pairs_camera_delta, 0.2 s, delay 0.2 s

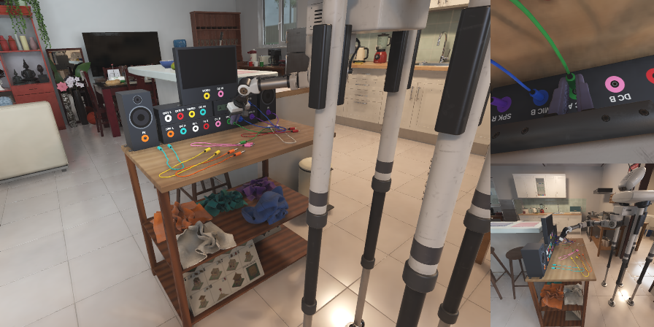R -61 -220 1443, -27 60 75, -82 27 -51, 12. Base. Camera 1209, -5 -92 -39

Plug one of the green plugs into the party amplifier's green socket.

position x=-13 y=-7 z=+17 rotation rx=+0.7 ry=-0.2 rz=+0.4 grip=-12 | base forward=+0 left=+0 turn_left=+0.0
